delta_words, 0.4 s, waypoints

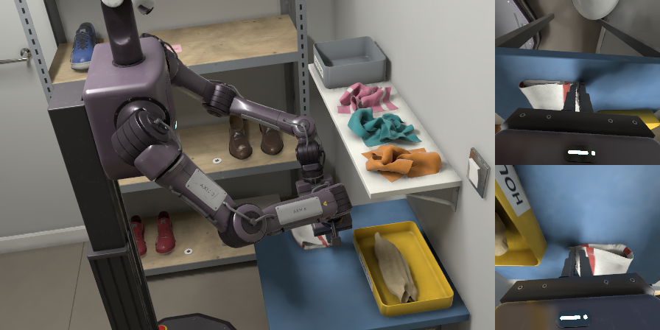R 144 1180 1292, 5 94 35, -99 10 -12, 8. L 122 1183 1400, 12 94 -33, 99 -9 12, 6. Base. Camera 1207, -5 57 82, 100 9 0

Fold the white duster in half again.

R right 14 away 2 tipright 3 open 10 L right 16 up 1 away 1 tipright 4 open 12 B500500500
